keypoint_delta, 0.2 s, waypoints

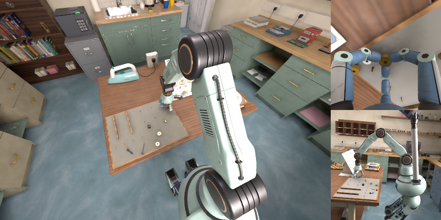R 14 659 488, 0 100 0, -60 0 -80, 19, tips 0 -19 132, 14 8 132, -16 8 132. Base. Head -24 55. Camera 679, 0 82 57, 100 0 0

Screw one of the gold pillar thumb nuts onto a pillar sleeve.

R526481507491500488509500512t500504498i493497496m507496496 B500500500 E501500
